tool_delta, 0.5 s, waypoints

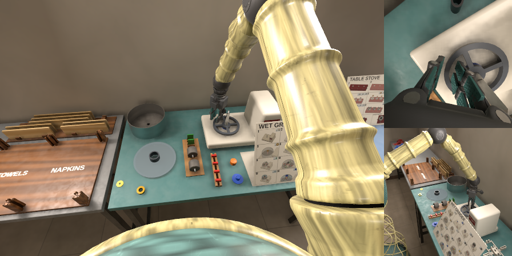R 139 674 729, -1 100 0, 79 1 -62, 28. Base. Camera 1613, 0 72 69, 100 0 0

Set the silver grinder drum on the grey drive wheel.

R418419461493502461500 B500500500
